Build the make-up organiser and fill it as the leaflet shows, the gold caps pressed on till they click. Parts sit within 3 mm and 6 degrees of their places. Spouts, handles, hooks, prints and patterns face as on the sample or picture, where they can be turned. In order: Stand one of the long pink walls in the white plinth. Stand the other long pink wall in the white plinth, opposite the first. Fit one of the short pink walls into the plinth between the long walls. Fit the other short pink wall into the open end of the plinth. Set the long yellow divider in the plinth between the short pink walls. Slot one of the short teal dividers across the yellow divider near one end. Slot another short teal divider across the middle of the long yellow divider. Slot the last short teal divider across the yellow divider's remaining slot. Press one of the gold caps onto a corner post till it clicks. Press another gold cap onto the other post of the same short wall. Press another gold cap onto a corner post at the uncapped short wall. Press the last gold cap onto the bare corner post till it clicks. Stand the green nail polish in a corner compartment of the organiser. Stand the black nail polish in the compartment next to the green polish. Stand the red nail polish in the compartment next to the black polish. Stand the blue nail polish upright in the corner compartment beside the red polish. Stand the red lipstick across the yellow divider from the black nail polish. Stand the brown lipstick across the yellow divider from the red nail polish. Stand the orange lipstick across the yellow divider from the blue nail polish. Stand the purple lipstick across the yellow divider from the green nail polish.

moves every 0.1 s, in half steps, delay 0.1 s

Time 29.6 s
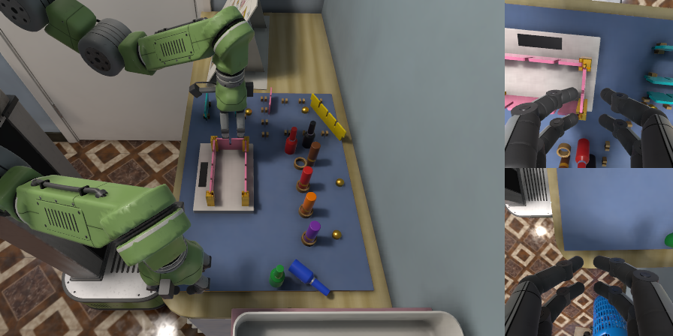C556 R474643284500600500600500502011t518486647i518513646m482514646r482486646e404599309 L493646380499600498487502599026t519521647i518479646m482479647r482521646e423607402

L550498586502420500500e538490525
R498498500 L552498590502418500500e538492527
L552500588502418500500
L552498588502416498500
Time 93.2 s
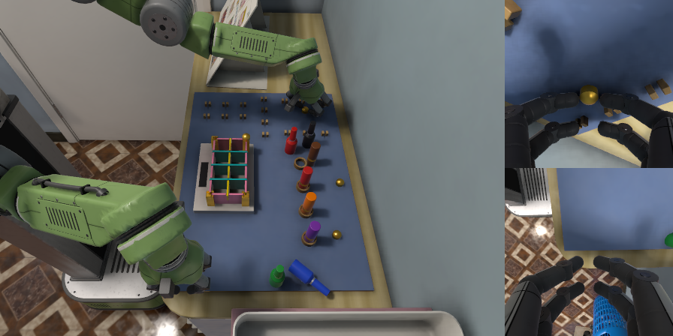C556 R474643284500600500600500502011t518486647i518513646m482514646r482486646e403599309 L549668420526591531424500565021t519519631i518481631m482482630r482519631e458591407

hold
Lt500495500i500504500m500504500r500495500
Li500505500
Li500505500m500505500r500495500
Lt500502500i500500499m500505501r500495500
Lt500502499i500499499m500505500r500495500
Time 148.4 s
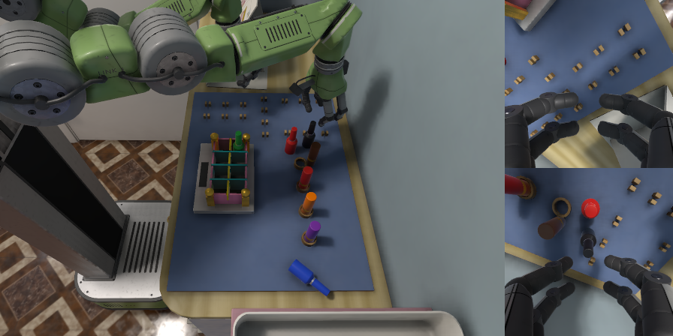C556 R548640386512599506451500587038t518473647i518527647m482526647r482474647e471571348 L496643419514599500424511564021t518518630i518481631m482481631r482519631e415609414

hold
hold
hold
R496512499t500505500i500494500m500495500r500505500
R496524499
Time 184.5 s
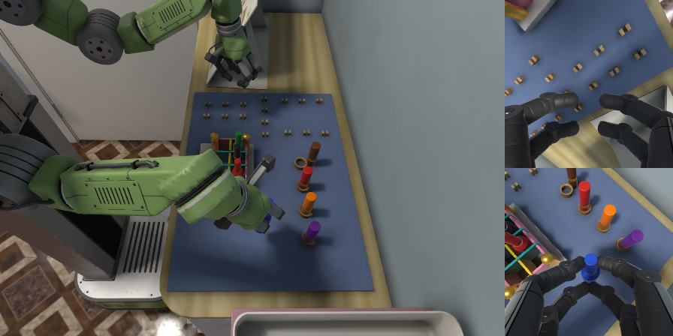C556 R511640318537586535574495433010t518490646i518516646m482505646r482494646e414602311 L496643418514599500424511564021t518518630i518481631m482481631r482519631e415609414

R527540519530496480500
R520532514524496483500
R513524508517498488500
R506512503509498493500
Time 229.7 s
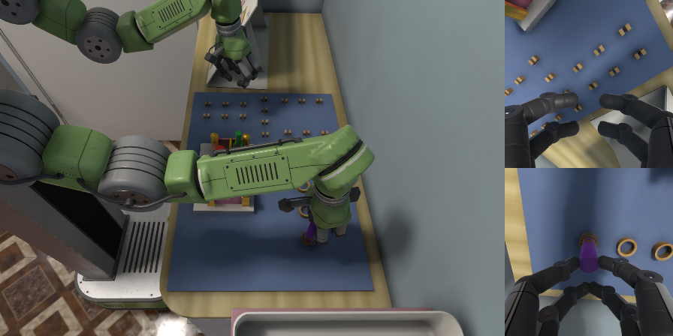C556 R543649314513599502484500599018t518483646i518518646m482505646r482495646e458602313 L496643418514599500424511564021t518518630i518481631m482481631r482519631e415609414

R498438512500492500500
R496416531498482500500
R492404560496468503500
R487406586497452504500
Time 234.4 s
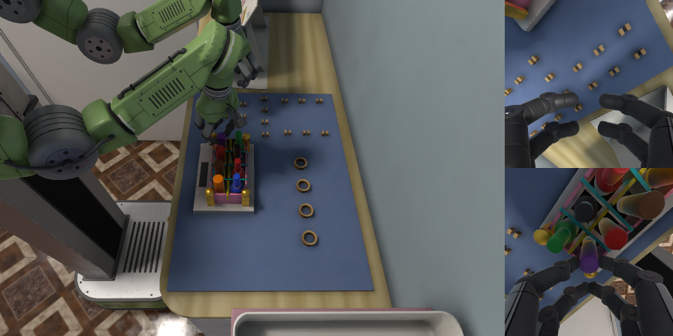C556 R483646373492599510427501432018t518483646i518518646m482505646r482495646e424601328 L496643418514599500424511564021t518518630i518481631m482481631r482519631e415609414

hold
R498500498500502500500t500506498i500492498m500491496r500509496
Rt501500500i500499500m500499500r500501500
R498500498500500500500t500499500i500501500m500501500r500499500
R498500498500498500500t500498500i500502500m500501500r500499500
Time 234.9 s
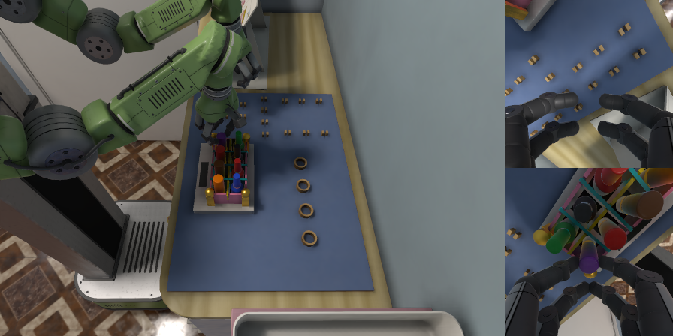C556 R483646373492599510426501432021t519482647i518519647m482507647r482493647e424601328 L496643418514599500424511564021t518518630i518481631m482481631r482519631e415609414

Rm500502499r500498499
R498498500t500498500i500503500m500502500r500498500
R498486500t500493500i500507500m500512500r500488500
R500472498i500506500m500514500r500485500
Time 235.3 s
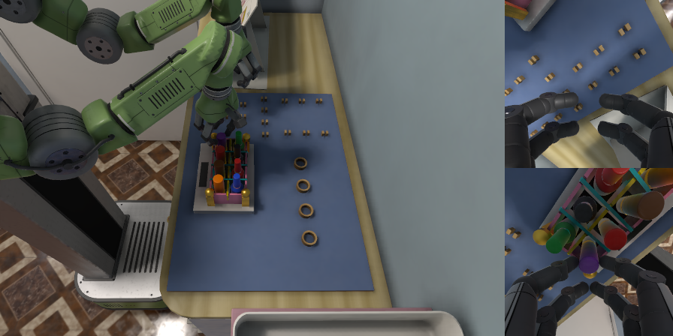C556 R483645373492599510427501432028t518478647i518522647m482511647r482489647e424601328 L496643418514599500424511564021t518518630i518481631m482481631r482519631e415609414

R500454488t500497500i500503500m500512500
R503444475500502500500t500502500i500499500
R510460450498502498500i500497500
R516482425496502497500
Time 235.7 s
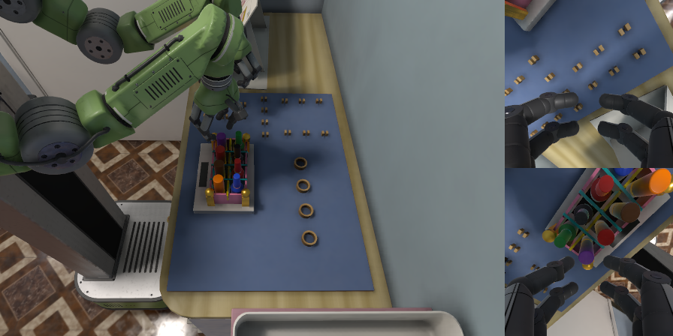C556 R484636370492599510426501432033t518476647i518525647m482522647r482478647e424597328 L496643419514599500424511564021t518518630i518481631m482481631r482519631e415609414

R520496405494502497500
R522498394494502497500
R524500390493502495500
R524500390493502495500
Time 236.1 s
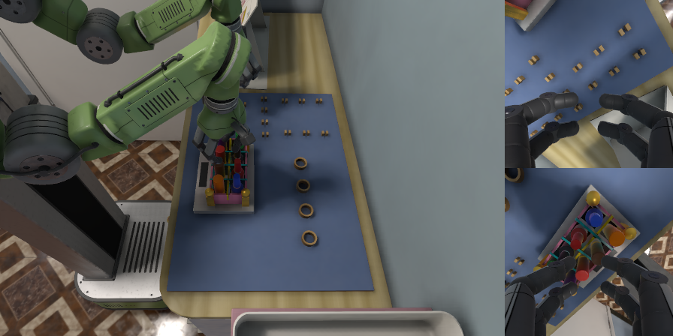C556 R489635347496600506425501434030t518477647i518523647m482523647r482477647e422596321 L496643418514599500424511564021t518518630i518481631m482481631r482519631e415609414

R524502392493502495500e503504477
R524506394493502495500e505504479
R522522404493502495500
R516536421494500497500
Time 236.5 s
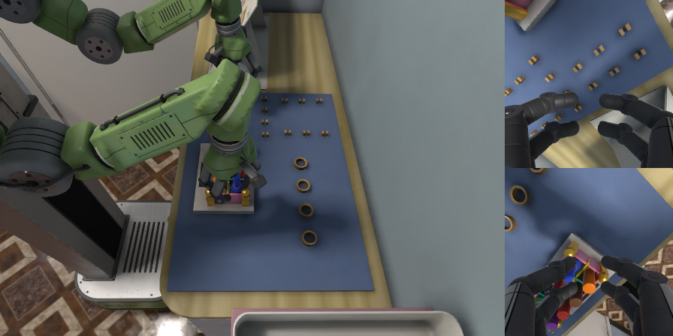C556 R495637325499600502424500435030t518477647i518523647m482523647r482477647e422598316 L495643418514599500424511564021t518518630i518481631m482481631r482519631e415609414

R511534448
R505524473498500498500
R501512490
R498502498498500498500
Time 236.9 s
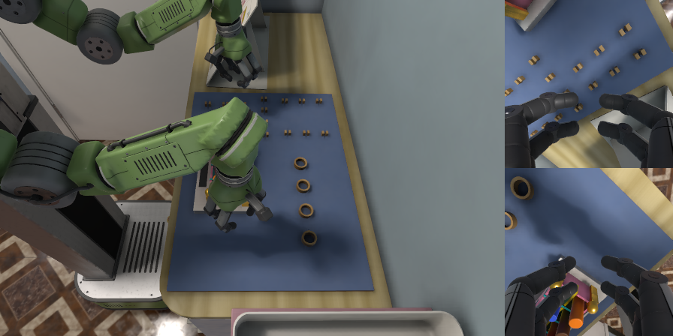C556 R497643317499600501424500435030t518477647i518523647m482523647r482477647e423602315 L496643418514599500424511564021t518518630i518481631m482481631r482519631e415609414

hold
hold
hold
hold
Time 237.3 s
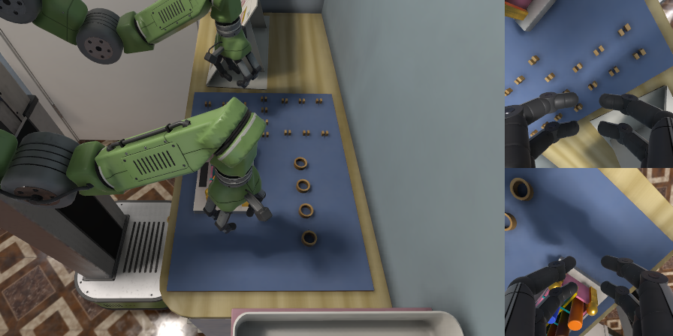C556 R496643317500600500424500435030t518477647i518523647m482523647r482477647e423603315 L495643418514599500424511564021t518518630i518481631m482481631r482519631e415609414

hold
hold
hold
hold
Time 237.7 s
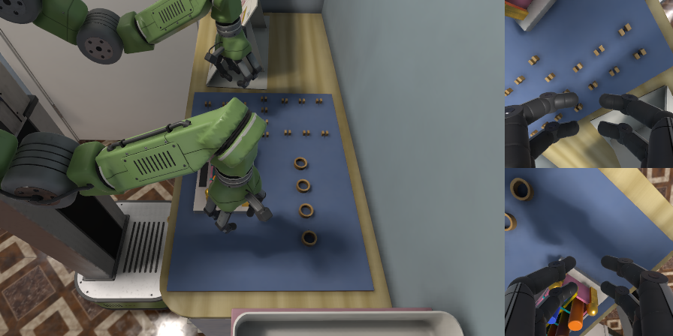C556 R497643317500600500424500435030t518477647i518523647m482523647r482477647e423603315 L496643418514599500424511564021t518518630i518481631m482481631r482519631e415609414

hold
hold
hold
hold
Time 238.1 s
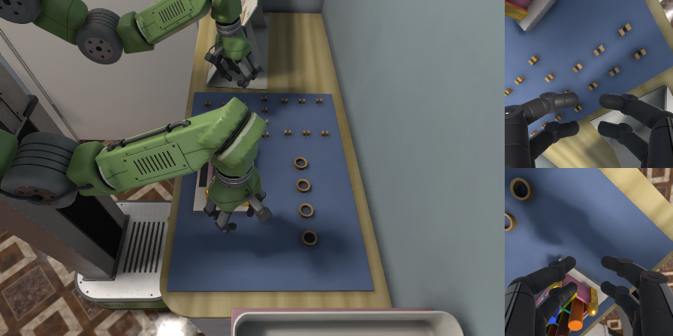C556 R497643317500600500424500435030t518477647i518523647m482523647r482477647e423603315 L496643418514599500424511564021t518518630i518481631m482481631r482519631e415609414

done
